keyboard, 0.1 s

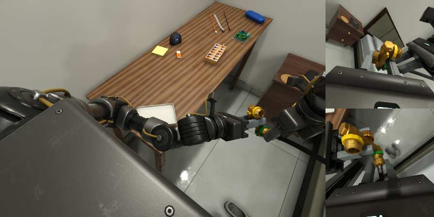R 314 436 222, -11 99 3, 95 10 30, 30. L 280 441 279, 96 13 26, 28 -64 -71, 36. Camera 644, 0 81 59, 100 0 0

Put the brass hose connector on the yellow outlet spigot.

R> l1 x30 L> x36
